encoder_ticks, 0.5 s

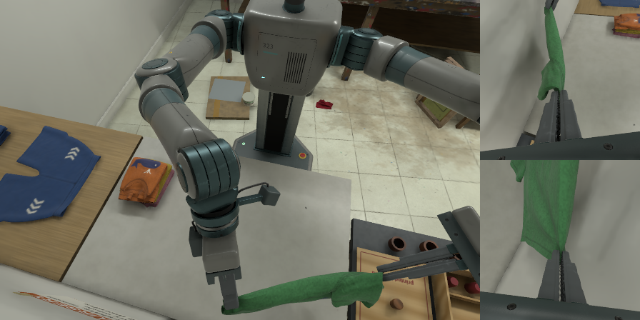R joints 105 5 -78 49 -100 77 -69, 865 25 368, 51 22 -83, 76 34 56, 4. L joints 106 49 -87 70 -55 75 -44, 752 293 366, 29 -64 -71, -91 -40 0, 3. Torso joints 645. Base. Camera 882 56 875, -50 -15 -85, -25 97 -2
3238,2101,1155,2608,911,2929,1268,4,3254,2609,1062,2840,1426,2901,1546,3,645,0,0,2048

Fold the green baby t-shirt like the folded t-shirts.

3214,2198,1151,2805,893,2921,1361,0,3248,2665,1055,2996,1397,2830,1637,5,645,0,0,2048
